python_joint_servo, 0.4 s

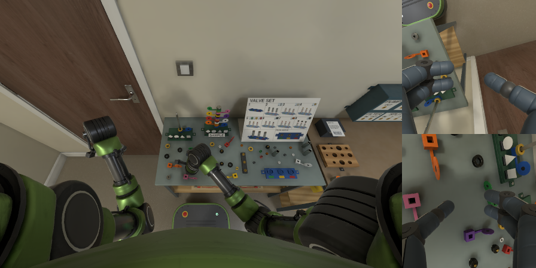R joints -42 -6 109 18 -98 45, 393 69 899, 52 22 -82, 85 -17 49, 39, tips 0 -29 146, 12 28 147, -12 28 147. L joints 20 -3 136 -29 -102 -147, 383 390 1061, 0 0 -100, 37 93 0, 36, tips 0 27 129, 12 -26 130, -12 -26 131. Torso joints 711. Base. Head 0 60. Camera 99 0 1700, 50 0 -87, 0 -100 0
right.servo_j([-0.725, -0.099, 1.900, 0.318, -1.715, 0.792])
right.gripper.move(0.039)
right.move_thumb(0.000, -0.029, 0.146)
right.move_index(0.012, 0.028, 0.147)
right.move_middle(-0.012, 0.028, 0.147)
left.servo_j([0.357, -0.051, 2.379, -0.511, -1.780, -2.557])
left.gripper.move(0.036)
left.move_thumb(0.000, 0.027, 0.129)
left.move_index(0.012, -0.026, 0.130)
left.move_middle(-0.012, -0.026, 0.131)
torso.move(0.711)
base.move(0.000, 0.000, 0.000)
head.move(-0.001, 1.047)

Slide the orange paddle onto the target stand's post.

right.servo_j([-0.879, 0.332, 1.345, 0.402, -1.835, 1.097])
right.move_index(0.012, 0.027, 0.147)
left.servo_j([0.358, -0.052, 2.381, -0.510, -1.781, -2.558])
left.move_index(0.012, -0.025, 0.130)
left.move_middle(-0.012, -0.026, 0.130)
